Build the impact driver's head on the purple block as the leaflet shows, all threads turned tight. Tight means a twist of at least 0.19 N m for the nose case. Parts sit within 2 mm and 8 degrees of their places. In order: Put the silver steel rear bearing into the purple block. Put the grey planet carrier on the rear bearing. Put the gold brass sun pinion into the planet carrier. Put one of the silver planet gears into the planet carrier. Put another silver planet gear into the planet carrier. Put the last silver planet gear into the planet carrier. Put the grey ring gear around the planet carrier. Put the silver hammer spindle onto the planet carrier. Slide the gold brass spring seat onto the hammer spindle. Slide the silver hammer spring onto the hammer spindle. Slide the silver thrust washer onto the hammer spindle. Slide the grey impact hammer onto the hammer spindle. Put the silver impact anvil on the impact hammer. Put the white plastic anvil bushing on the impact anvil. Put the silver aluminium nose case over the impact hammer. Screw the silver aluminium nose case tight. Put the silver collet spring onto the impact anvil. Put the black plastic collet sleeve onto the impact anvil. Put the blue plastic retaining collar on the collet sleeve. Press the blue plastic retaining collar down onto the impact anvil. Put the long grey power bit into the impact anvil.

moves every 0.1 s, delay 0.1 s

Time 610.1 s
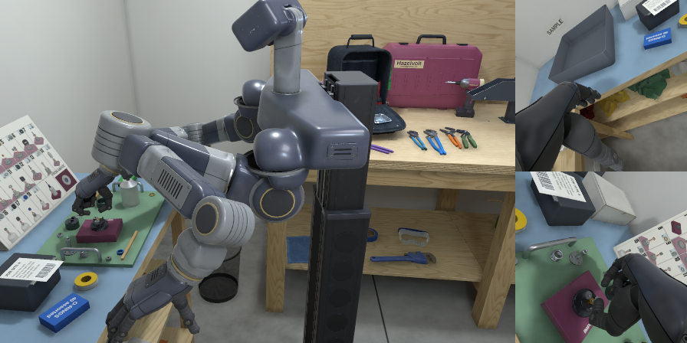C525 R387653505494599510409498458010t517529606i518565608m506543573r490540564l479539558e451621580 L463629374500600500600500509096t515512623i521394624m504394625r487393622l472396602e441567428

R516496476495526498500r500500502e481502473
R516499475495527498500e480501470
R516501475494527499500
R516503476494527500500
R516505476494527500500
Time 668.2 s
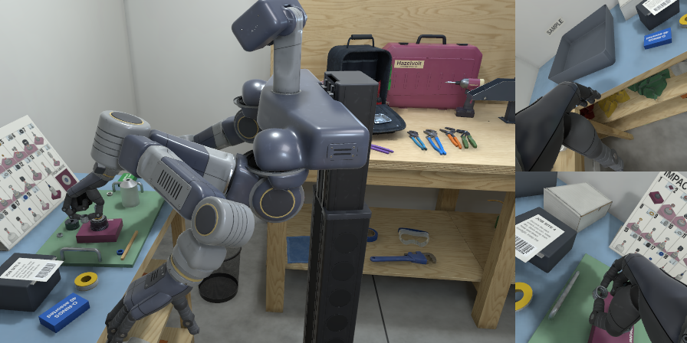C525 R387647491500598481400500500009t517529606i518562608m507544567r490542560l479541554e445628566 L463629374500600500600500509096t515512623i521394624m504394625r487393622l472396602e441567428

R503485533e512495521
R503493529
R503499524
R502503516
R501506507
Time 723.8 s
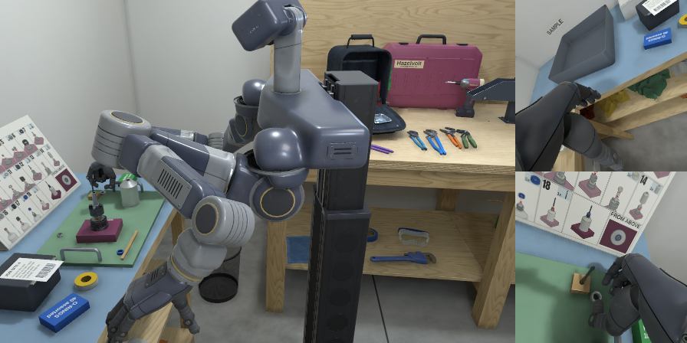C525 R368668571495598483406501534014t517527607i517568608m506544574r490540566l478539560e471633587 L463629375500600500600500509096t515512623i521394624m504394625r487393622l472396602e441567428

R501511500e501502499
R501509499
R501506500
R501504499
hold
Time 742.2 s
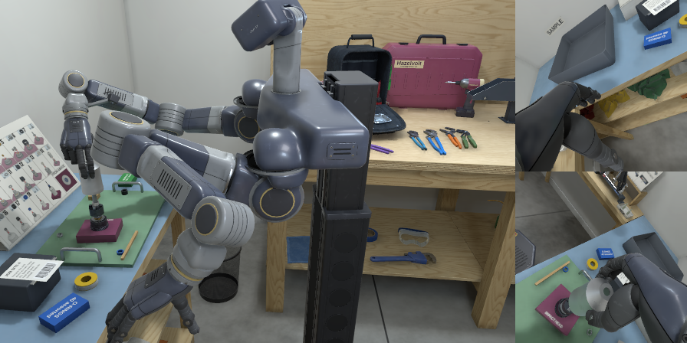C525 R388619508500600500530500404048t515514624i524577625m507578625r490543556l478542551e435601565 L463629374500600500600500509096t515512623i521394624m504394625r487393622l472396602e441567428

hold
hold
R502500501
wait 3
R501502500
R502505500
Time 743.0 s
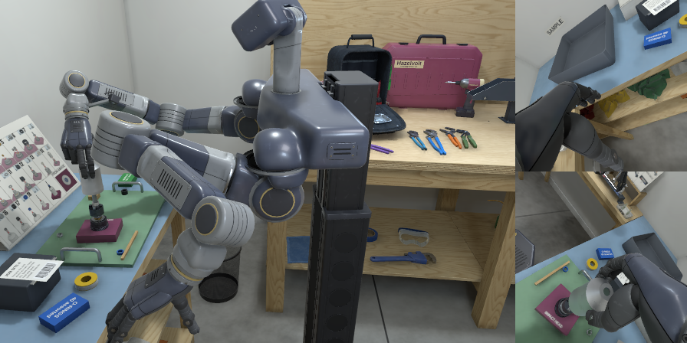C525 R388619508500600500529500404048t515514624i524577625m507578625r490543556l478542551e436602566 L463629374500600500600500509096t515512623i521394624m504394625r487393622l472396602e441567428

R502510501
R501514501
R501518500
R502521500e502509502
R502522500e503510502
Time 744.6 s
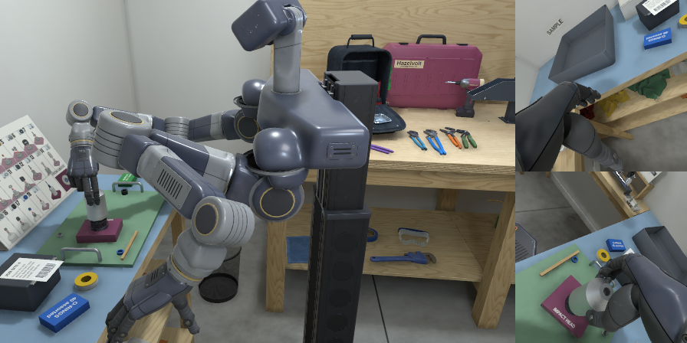C525 R388640508500600500530500404048t515514624i524577625m507578625r490543556l478542551e439613568 L463629374500600500600500509096t515512623i521394624m504394625r487393622l472396602e441567428

R502504499
R502506499
R501507500
R501508500
R501508500
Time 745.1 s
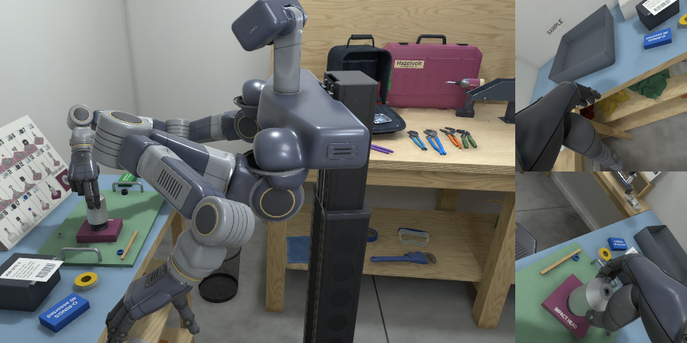C525 R388643508500600500530500404048t515514624i524577625m507578625r490543556l478542551e440615567 L463629374500600500600500509096t515512623i521394624m504394625r487393622l472396602e441567428

R501507500
R502506500
R502505500
R501503500
R501503500
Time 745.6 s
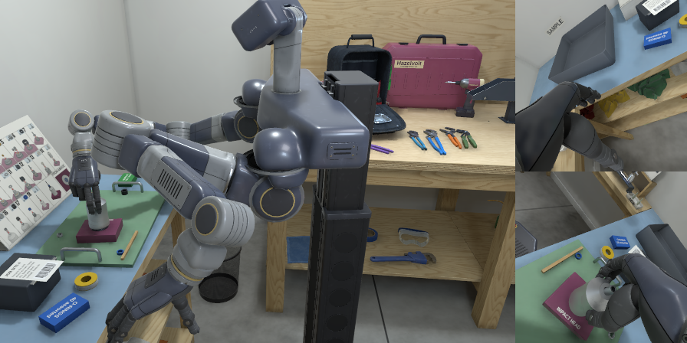C525 R388647508500600500530500404048t515514624i524577625m507578625r490543556l478542551e440617567 L463629374500600500600500509096t515512623i521394624m504394625r487393622l472396602e441567428

hold
R500503501
hold
hold
R500501501
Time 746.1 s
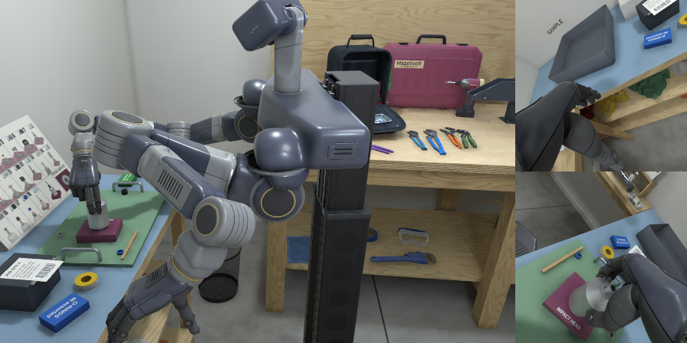C525 R388647507500600500530500404048t516515624i524578625m507578625r490543556l478542551e440617567 L463629374500600500600500509096t515512623i521394624m504394625r487393622l472396602e441567428

R500500501
R500499501
R501498501
hold
hold
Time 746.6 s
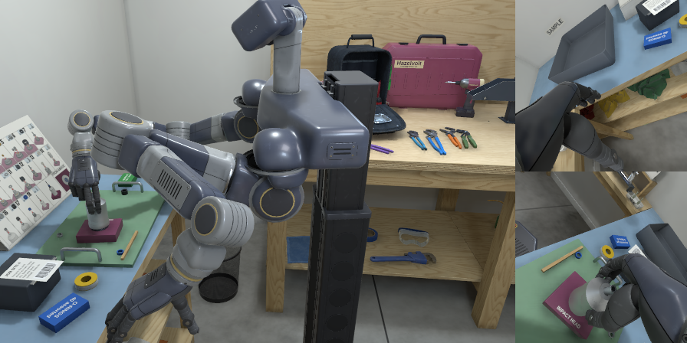C525 R388647508500600500530500404048t516514624i524577625m507578625r490543556l478542551e440617567 L462629374500600500600500509096t515512623i521394624m504394625r487393622l472396602e441567428

hold
hold
hold
R501500500
hold
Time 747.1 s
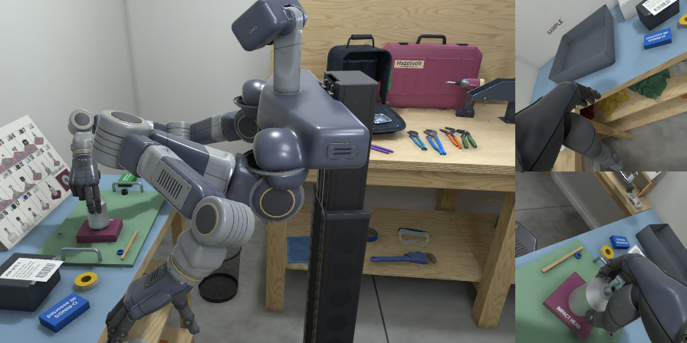C525 R388646508500600500530500404048t516514624i524577625m507578625r490543556l478542551e440617567 L463629374500600500600500509096t515512623i521394624m504394625r487393622l472396602e441567428

R501501500
R501501500
R501501500
R501501500
R501501500
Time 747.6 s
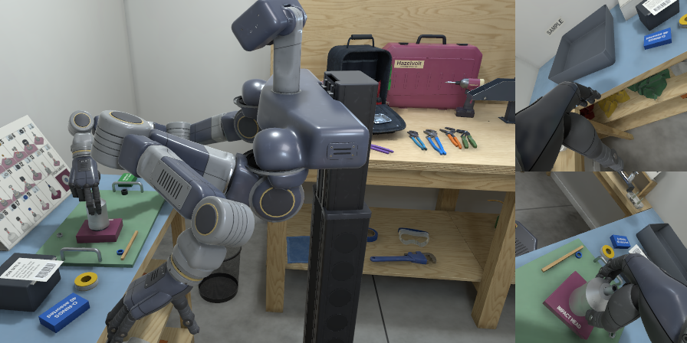C525 R388647508500600500530500404048t516514624i524577625m507578625r490543556l478542551e440617567 L463629374500600500600500509096t515512623i521394624m504394625r487393622l472396602e441567428

hold
hold
R502500500500523501500t501520497i498490498m500490498
R502500500501546501500t501518498i498491499m500491499e527519527
R502499501500553500500t501517498m500493499
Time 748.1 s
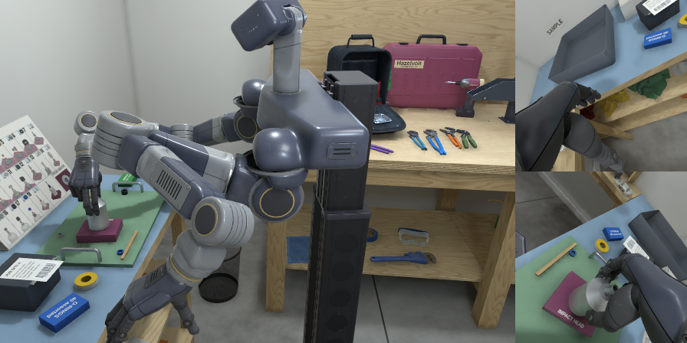C525 R388648508499600500506500400048t515514624i524577625m507578625r490543556l478542551e443620570 L462629374500600500600500509096t515512623i521394624m504394625r487393622l472396602e441567428

R502500501499554500500t502515498i499492499
R502500500500553500500t503514498i499492499e518518507
R502500499500552500500t503513498e509518496
R502500499500552500500
R502500499500552500500t503513499
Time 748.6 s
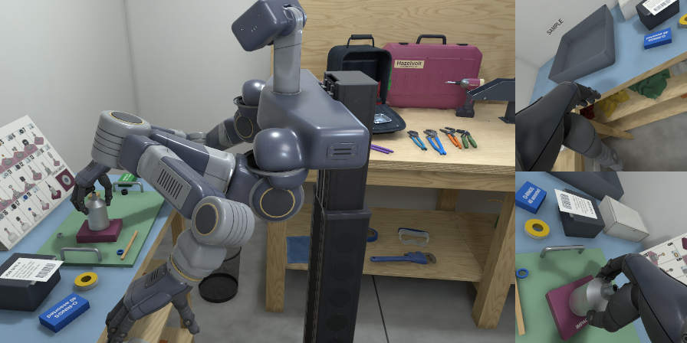C525 R388648508500600500418500442049t514514624i524578625m507579626r490543556l478542551e455630577 L463629374500600500600500509096t515512623i521394624m504394625r487393622l472396602e441567428

R502500499501552500500t503512499
R502500499501553499500i499493499e475496470
R502500499500554499500e471489466
R502500499501554500500
R502500498501546500500e473480468
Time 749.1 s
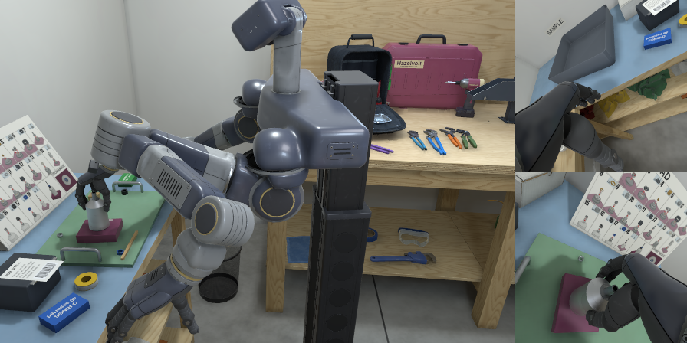C525 R388648508500600499408500538049t515514624i524578625m507578626r490543556l478542551e445629565 L462629374500600500600500509096t515512623i521394624m504394625r487393622l472396602e441567428

R502500497501536499500e472452489
R502500498501530499500e474436497
R502500499500532499500e479438490
R502500499500541499500e482437477
R501500499500545499500e486446469
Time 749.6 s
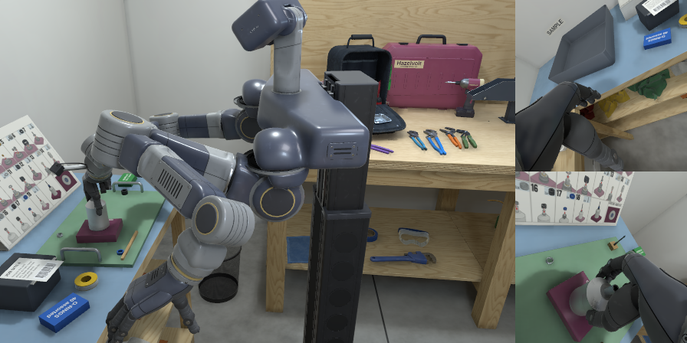C525 R388648508500600500454500589049t515515624i524578625m507579626r490543556l478542551e432606556 L463629375500600500600500509096t515512623i521394624m504394625r487393622l472396602e441567428

R501499498500529499500e493471477 Le500499501
hold
R501499499499501500500
hold
hold
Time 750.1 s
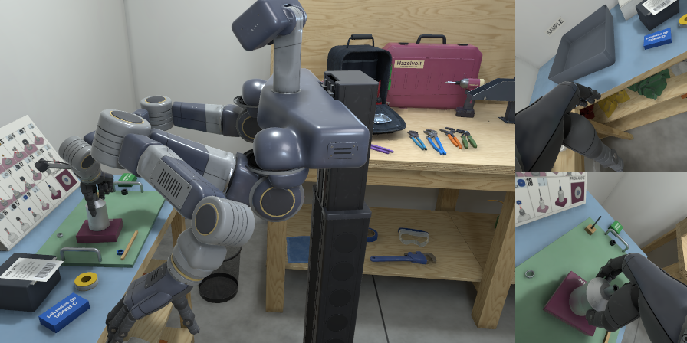C525 R388648508500600500487500599049t515515624i524578625m507579626r490543556l478542551e429591548 L463629374500600500600500509096t515512623i521394624m504394625r487393622l472396602e441567428

Rt502508499i499494499m500495499
Rt501502500i500498500m500498500e500496498
Rt500499500i500501500m500501500
Rt500498500i500502500m500502500
Rt500497500i500503500m500503500
Rt500496500i500503500m500503500
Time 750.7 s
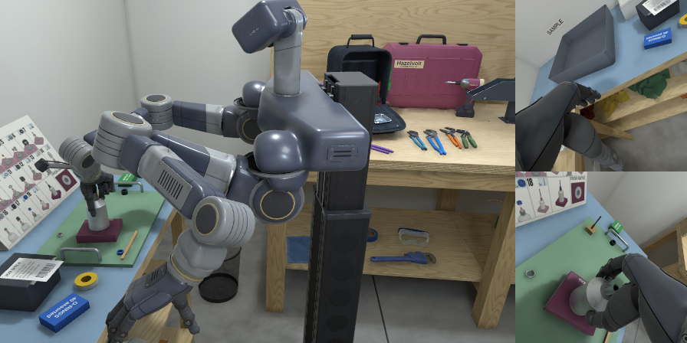C525 R388648508500600500487500599052t515513624i524580625m506581626r490543556l478542551e429590547 L463629374500600500600500509096t515512623i521394624m504394625r487393622l472396602e441568428

hold
hold
R502499500500495500500e500492500
R501499500500475500500r500498504l500498504e505474513
R501500501500456500500e510470526
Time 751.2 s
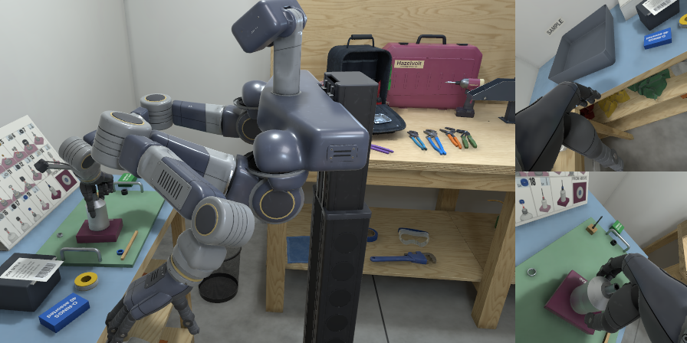C525 R388648507500600500484500599059t515510624i524583625m507584626r490543556l478542551e429589548 L463629374500600500600500509096t515512623i521394624m504394625r487393622l472396602e441567428

R502500502500448500500r500499504
R502499502500446500500r500500502l501500502
R501499501500446500500t500501500r500500502l501499502
R501499500500447500500r500500502l501499503e526500545
R501499500499448500500r500500502e529500542
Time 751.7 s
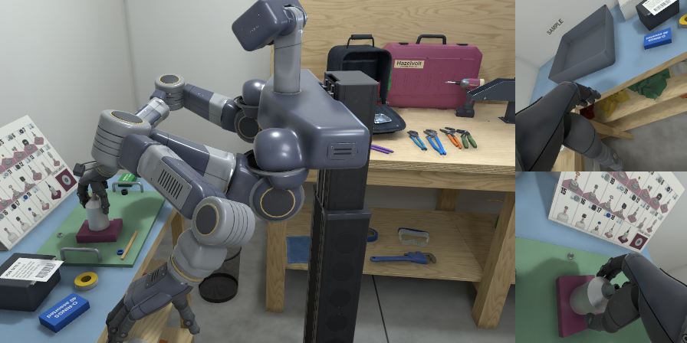C525 R388648508501600501410500544059t515509624i524583625m506584626r490541561l478540556e437579568 L463629374500600500600500509096t515512623i521394624m504394625r487393622l472396602e441567428

R501499501499450501500r500500502
R500499501499456501500r500500502l500500502e523507527
R500499501499462500500r500500502
R499499501500465500500
R499499500500466501500r500499501
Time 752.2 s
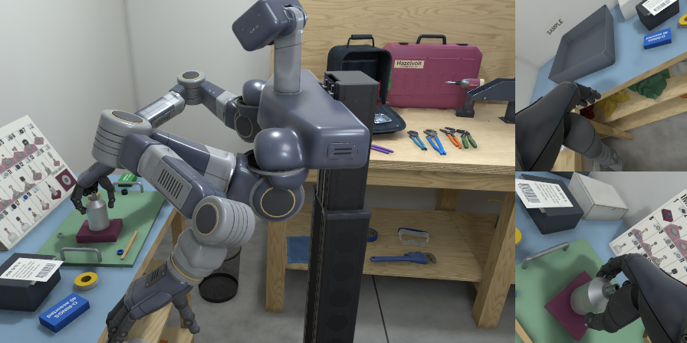C525 R388648508500600501410501457059t515510624i524583625m506584626r490541564l478539559e451581586 L463629375500600500600500509096t515512623i521394624m504394625r487393622l472396602e441567428

R500499500499466501500r500499501
R500499500500466500500e498537500
R500499500500462500500e492549491
R501500500500457500500r500500501e485545481
R501501500501452500500
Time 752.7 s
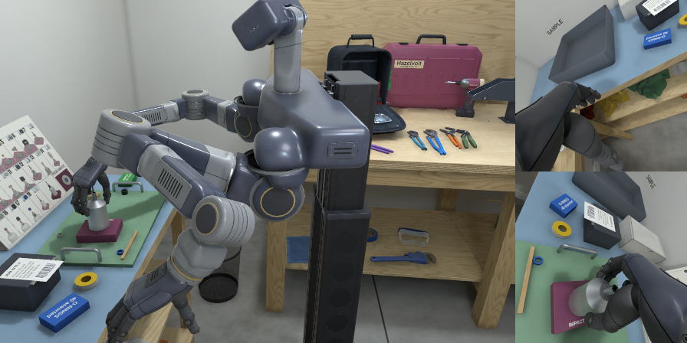C525 R388648508500600500456500410059t515510624i524583625m506584626r490540565l478539559e451599587 L463629375500600500600500509096t515512623i521394624m504394625r487393622l472396602e441567428

R500500500501448501500
R501499499500457501500
R502499499500478500500
hold
hold
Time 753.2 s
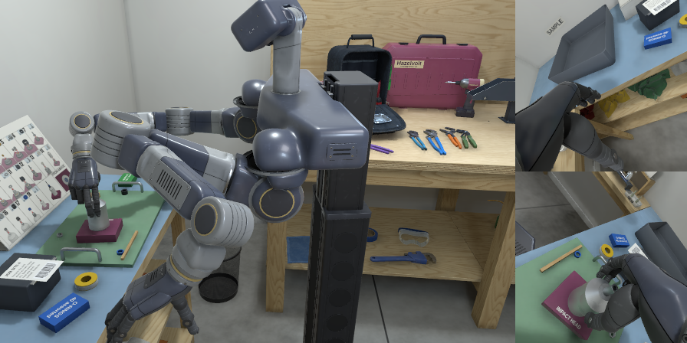C525 R387648507500600499529499404059t515510624i524583625m506584626r490540566l478539559e440605573 L462629374500600500600500509096t515512623i521394624m504394625r487393622l472396602e441567428

hold
hold
R500500500
R500500500
R500500500
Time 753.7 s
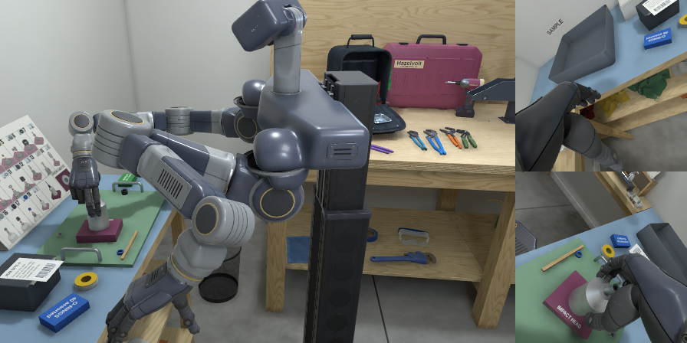C525 R387648508500600500529500404059t515510624i524583625m506584626r490540566l478539559e440605573 L463629374500600500600500509096t515512623i521394624m504394625r487393622l472396602e441567428

hold
hold
Rt500503500i500497500m500496499
Rt500505500i500495500m500494499
Ri500495500
Rt500504500i500495500m500495500
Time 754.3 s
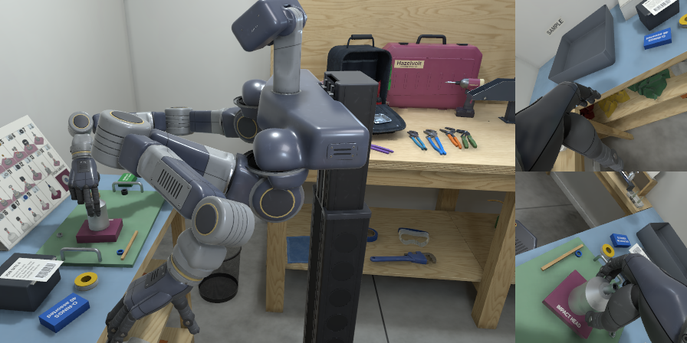C525 R387648508500600500529500404052t515513624i524580625m506580625r490540566l478539559e440605573 L463629374500600500600500509096t515512623i521394624m504394625r487393622l472396602e441567428

Rt500499500i500499500m500500501
Rt500504500i499498500m500499500r500500499
Rt501509499i499496499m500497499r500500497l501501498
Rt501513498i499495499m500495498
R501500500500502500500r500500497l501501497
R501499500500520500500t501512499i500493500m500494499r500500497e512500516
R502499501500542501500r500500497l500500498
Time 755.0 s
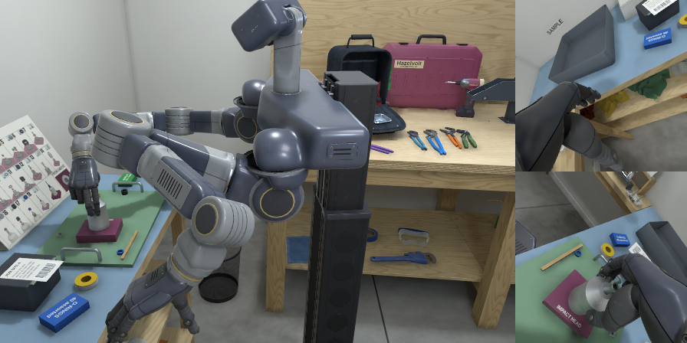C525 R387648508500600500524500403049t515514624i524579625m507578625r490540563l479540557e440605573 L462629374500600500600500509096t515512623i521394624m504394625r487393622l472396602e441567428

R502499501500549501500r500500497l500500498e527498532
R502499501499547500500r500500497l500500498
R502500500499544500500e516485518
R502500500500541500500i499493499r500501497l500501498
R502500500500539500500
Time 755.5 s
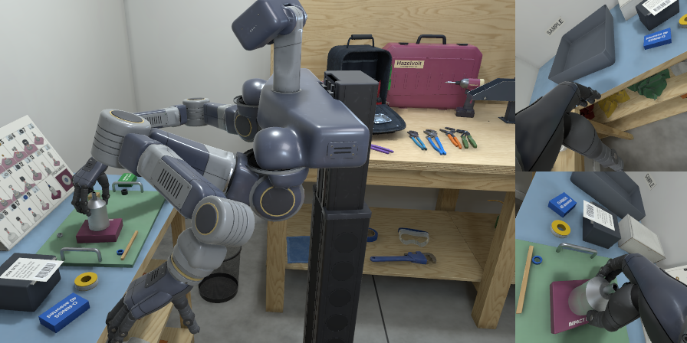C525 R387648508499600500441500419049t514515624i524579626m507578625r490540559l479540554e452602588 L463629375500600500600500509096t515512623i521394624m504394625r487393622l472396602e441567428

R503500500500538500500e497488499
R503500500501538500500t503512499r499501499l500501498
R502500499501539500500
R502500499500544500500
R502500499500549500500t504511498r500501499e470496466
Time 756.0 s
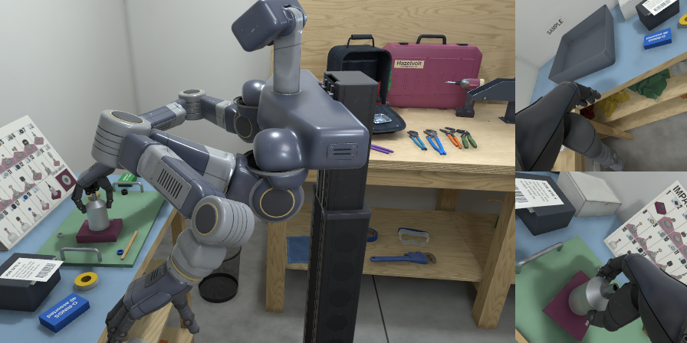C525 R388648508500600500402500480049t514515624i524579625m507579625r490542557l478542551e450595586 L462629375500600500600500509096t515512623i521394624m504394625r487393622l472396602e441567428

R502500498501553499500
R502500498501554499500e467500452
R502500498501554500500
R503500498501554499500e475492450
R502500498501555499500e481472450
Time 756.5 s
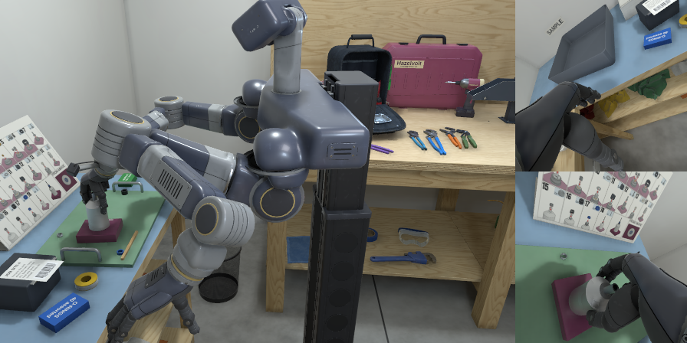C525 R388648508500600499431500572049t515515624i524579625m507578625r490543556l478542551e435595565 L463629374500600500600500509096t515512623i521394624m504394625r487393622l472396602e441567428

R502500497501553499500e486471452
R502499497500536499500e493481468
R501499498500514499500
hold
hold
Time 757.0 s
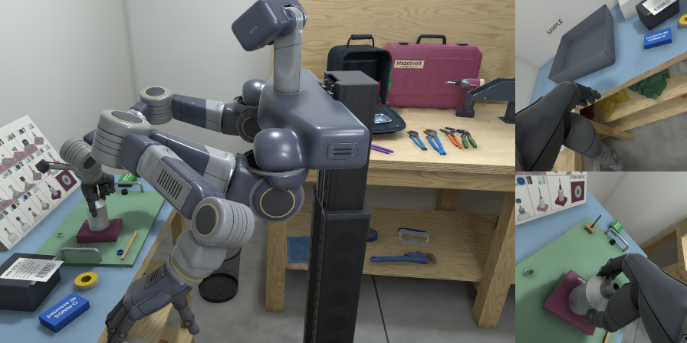C525 R388648508500600500487500599049t515515624i524579625m507579625r490543556l478542551e429584547 L463629374500600500600500509096t515512623i521394624m504394625r487393622l472396602e441567428

R501499499500500500500t502509500i499493500
Rt501504500i500497500m500498500
Rt500499500i500501500m500501500e500495497
Rt500498500i500502500m500502500
Rt500497500i500503500m500503500
Rt500497500i500503500m500503500
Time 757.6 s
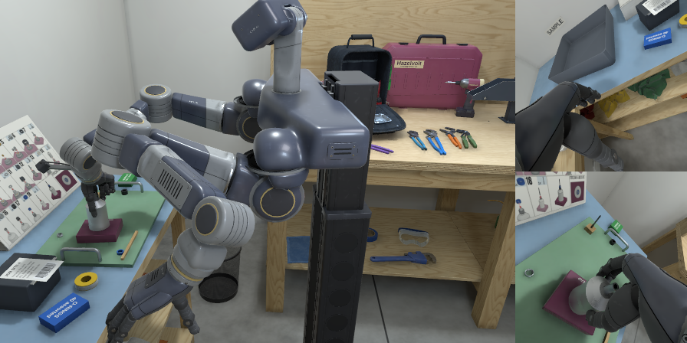C525 R388648508500600500487500599052t515514624i524581626m507580625r490543556l478542551e429583546 L463629374500600500600500509096t515512623i521394624m504394625r487393622l472396602e441567428

hold
Ri500501500
R501499501500499500500t500499500r500500503l500499503
R501499501500482500500i500499500r500499504
R501499501500460500500r500498507l501498506e508488525
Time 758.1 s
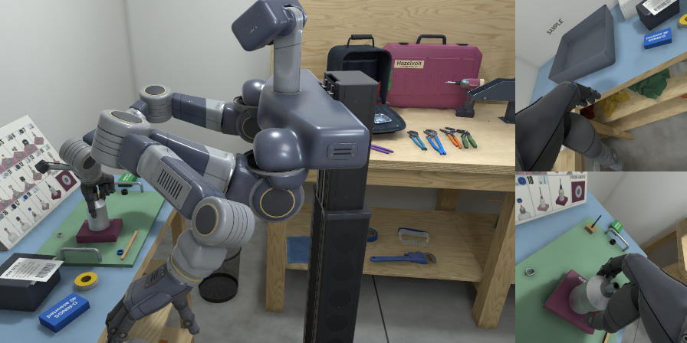C525 R388648507500600500486500599058t515511624i524584626m507583625r490543557l478541551e429583546 L463629374500600500600500509096t515512623i521394624m504394625r487393622l472396602e441567428

R502499502500449500500
R502499502500446500500r500499505l501499504e518486541
R501499502500446500500r500500502
R501499501500447500500r500500502l500500502e526493545
R500499501499448500500e528496541
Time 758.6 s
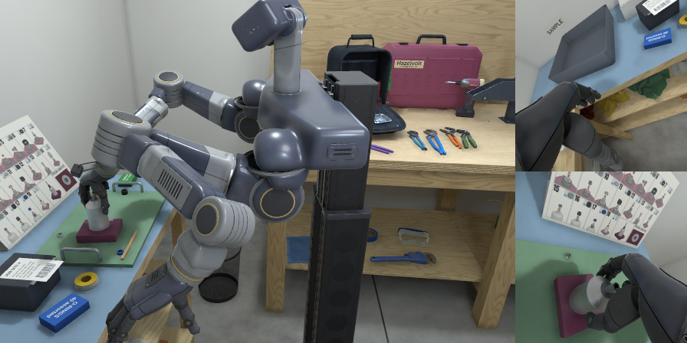C525 R388648508500600501413500549058t515511624i524583626m507583625r490540564l479539558e437577566 L463629374500600500600500509096t515512623i521394624m504394625r487393622l472396602e441567428

R500499501499450500500
R500500501499455500500e524506530
R500500500499462500500
R499499500500466500500
R499499500500467501500
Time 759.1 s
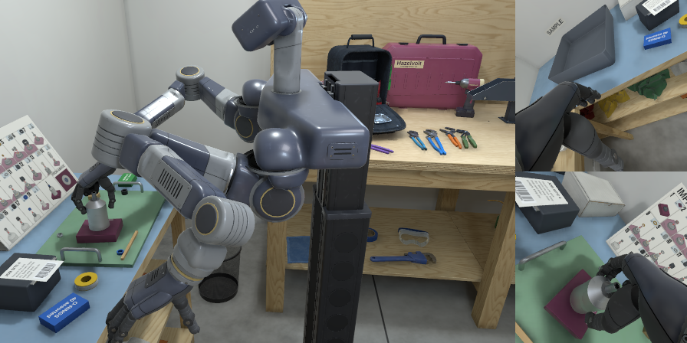C525 R388648508500600501407501463058t515511624i524583626m506584625r490540565l479539559e450577585 L463629375500600500600500509096t515512623i521394624m504394625r487393622l472396602e441567428

R499499500499467501500
R499499500499467500500e501538506
R500499500500466500500e495550498
R500500500501460501500e490560487
R501500500501455501500
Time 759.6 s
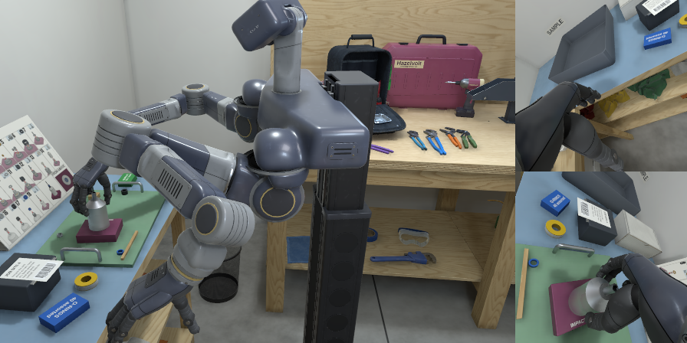C525 R388648508500600500447500415058t515511624i524583626m507584625r490540565l479539559e452594588 L463629374500600500600500509096t515512623i521394624m504394625r487393622l472396602e441567428

R501501499501451500500
R501500498500449500500
R501499498500464500500
R501499499500486501500
hold
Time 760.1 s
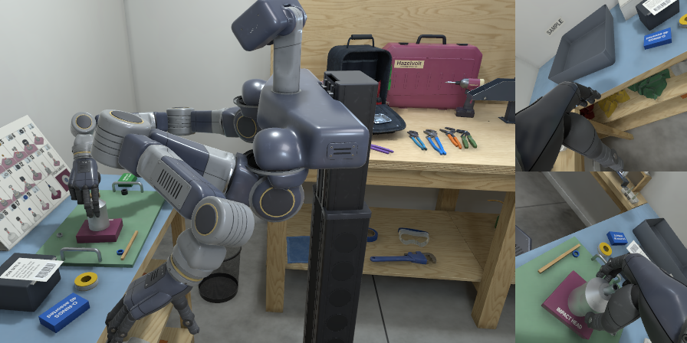C525 R387648507500600499528499404058t515511624i524583626m507584625r490540565l479539559e440605573 L462629374500600500600500509096t515512623i521394624m504394625r487393622l472396602e441567428

hold
R501499501501500500500
hold
Rt500506500i500495500m500495500
R501500500
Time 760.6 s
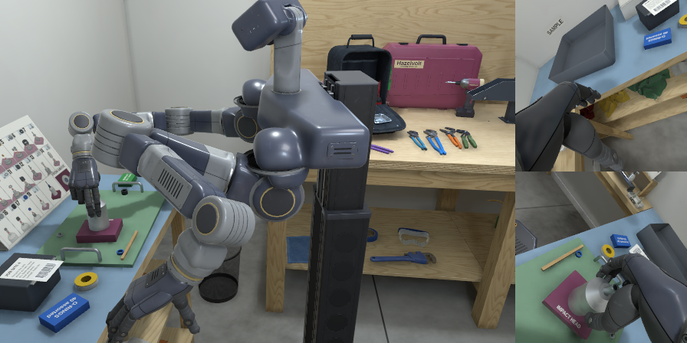C525 R387648508499600500530500405058t515510624i524583626m507584625r490540565l479539559e440605573 L463629374500600500600500509096t515512623i521394624m504394625r487393622l472396602e441567428

Ri500495500m500495500
Rt500499500i499499500m500495500
Rm500495500
Rt500503500i499498500m500499500
Rt501509499i500496499m500499499r500500499l500500499
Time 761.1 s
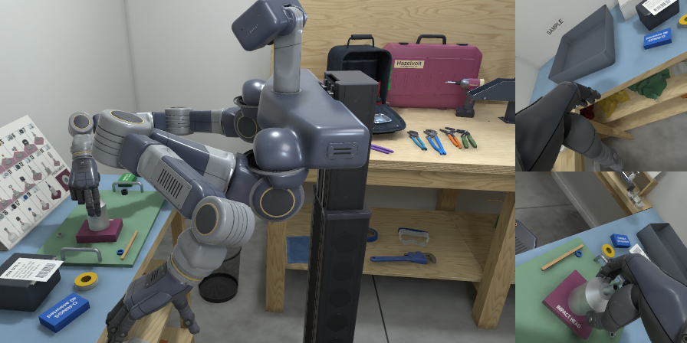C525 R387648507499600500530500405052t515512624i524580626m506577626r490540565l479539559e440605573 L463629374500600500600500509096t515512623i521394624m504394625r487393622l472396602e441567428

Rt501514499i500494499m500497499r500500497l501500497
R501500501500509500500m500496499
R501500501500530500500t501513499i499493500m500494499r500500497e517505522
R501499501500545500500r500500497l501500498
R501499501500548500500l500500498e525496529
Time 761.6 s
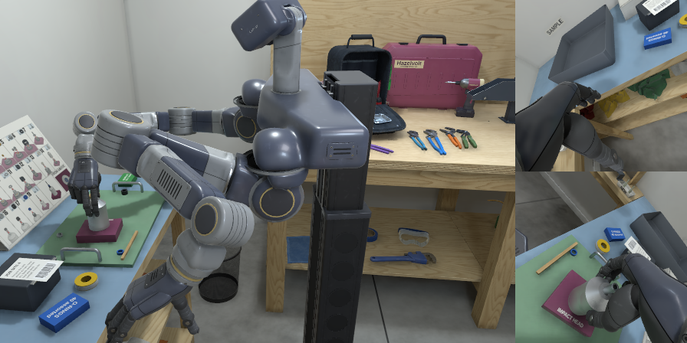C525 R387648508499600501509501400049t514514624i524579625m507578625r490540563l479539556e444606577 L462629374500600500600500509096t515512623i521394624m504394625r487393622l472396602e441567428

R501500500499546500500r500500497l500500498
R501500500499543501500l500500498
R501500500500540500500i499493499r500501497l500501498
R501500500500539500500
R501500500500540500500
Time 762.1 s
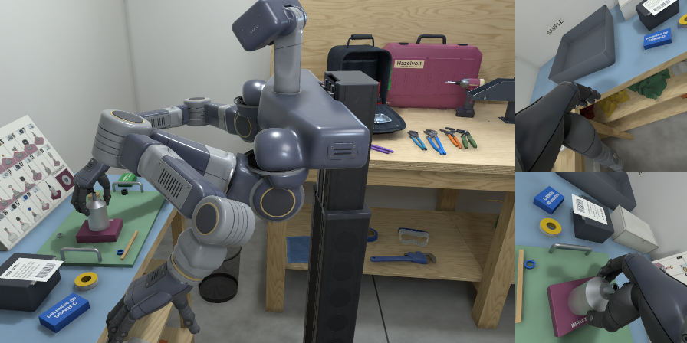C525 R387648508499600501431500427049t514514624i524579626m507577625r490540559l479540553e453601589 L463629375500600500600500509096t515512623i521394624m504394625r487393622l472396602e441567428

R501500500500540500500t503512499r500501498l500501499
R501500500500542500500
R501500500499547500500
R501500499500552500500r499501499l500501499e469498464
R501500499500554500500
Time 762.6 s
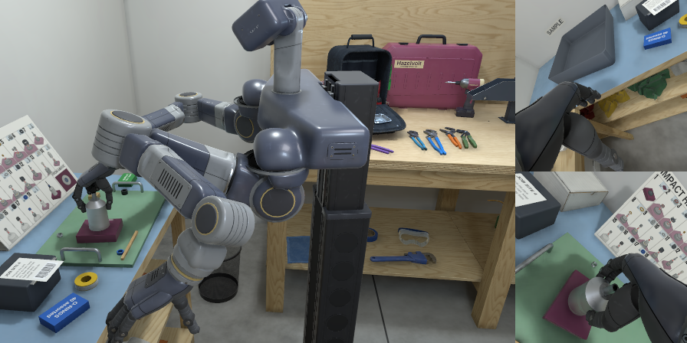C525 R388648508500600500400500499049t515514624i524579626m507577625r490542556l478541552e446597582 L463629375500600500600500509096t515512623i521394624m504394625r487393622l472396602e441567428

R501500499500554500500e470504451
R501500499500555499500e474496451
R502501499500555499500e478482452
R502501499501554499500e483472453 Le500500501
R501500499501546499500e490475462
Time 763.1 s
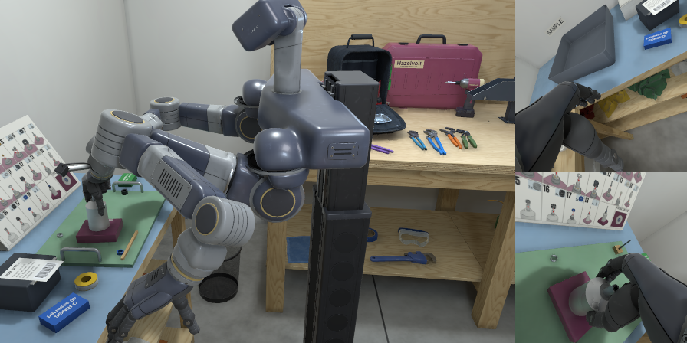C525 R388648508500600500447500585049t514514624i524578625m506577625r490543556l478542551e432593557 L463629374500600500600500509096t515512623i521394624m504394625r487393622l472396602e441567428

R501499499500525500500
Rt505513498r500501500
hold
R501500500500501499500
hold
